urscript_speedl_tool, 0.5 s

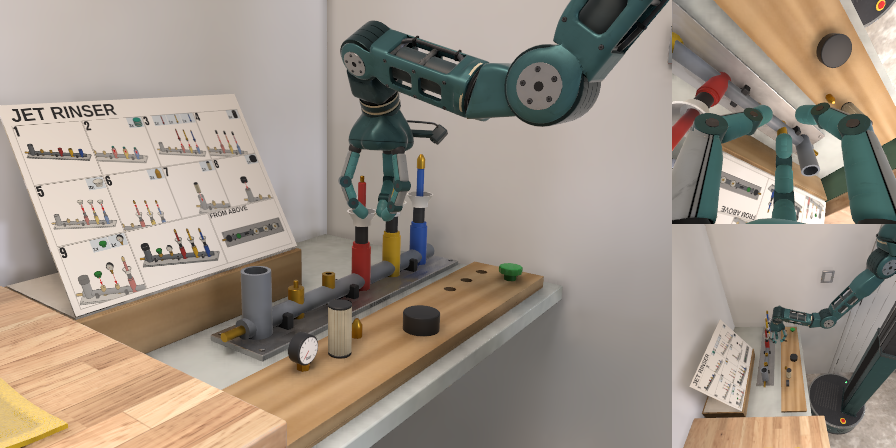R 65 224 965, -4 99 -10, -39 -11 -92, 28, tips 0 -23 153, 19 11 152, -19 11 152. Base. Camera 382, 0 25 97, 100 0 0

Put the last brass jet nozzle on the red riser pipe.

speedl(in_tool([0.023, 0.167, 0.158, 0.17, 0.00, -0.03]), a=5)
rq_move(207)
set_thumb([0.000, 0.000, 0.000])
set_index([0.000, 0.000, 0.000])
set_middle([0.000, 0.000, 0.000])
set_base([0.000, 0.000, 0.000])
